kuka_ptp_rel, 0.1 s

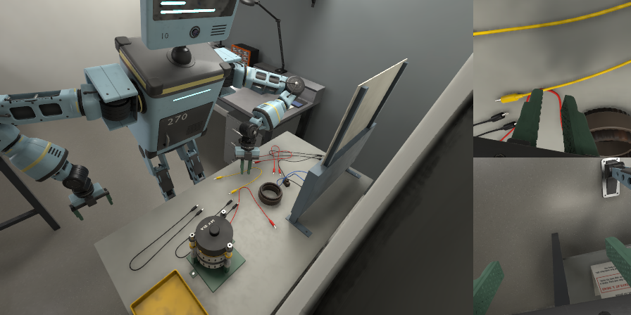R joints 85 109 -147 130 -164 32 -120, 30 -447 716, -1 2 -100, 0 100 2, 110. L joints 106 48 -122 136 41 -59 64, 344 152 817, 26 -22 -94, 64 77 -1, 22. Torso joints 443. Base. Camera 809 -444 1563, -50 56 -66, 69 72 9

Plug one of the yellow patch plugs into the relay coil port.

L: PTP_REL {A1 0.79, A2 -0.68, A3 -0.74, A4 -1.11, A5 0.58, A6 3.76, A7 -5.79}
